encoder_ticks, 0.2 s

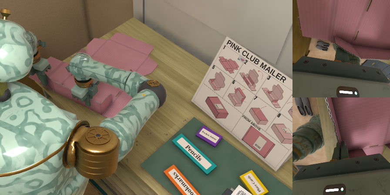R joints 76 9 -92 94 104 -105 36, 392 26 48, 0 0 -100, 99 -11 0, 2. L joints 52 55 -61 108 104 -98 70, 417 254 36, -2 -19 -98, -9 -98 19, 0. Torso joints 384. Base. Camera -289 -522 1118, 58 25 -78, 41 -91 0
2913,2146,1002,3122,3229,857,2457,2,2638,2679,1348,3273,3235,931,2848,0,384,0,0,2048

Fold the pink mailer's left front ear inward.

2911,2146,1001,3121,3228,857,2455,0,2659,2623,1355,3193,3249,932,2812,0,383,0,0,2048
